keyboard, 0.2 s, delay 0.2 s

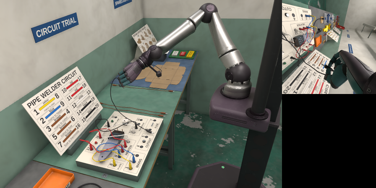R -143 516 1007, -82 55 17, -21 0 -98, 0, tips 19 35 106, 19 55 108, 7 45 63, -10 43 56, -22 42 51. Base. Camera 1591, -3 50 87, 100 7 0

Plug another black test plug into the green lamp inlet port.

> a18 f39 w18 k5 q2 j1
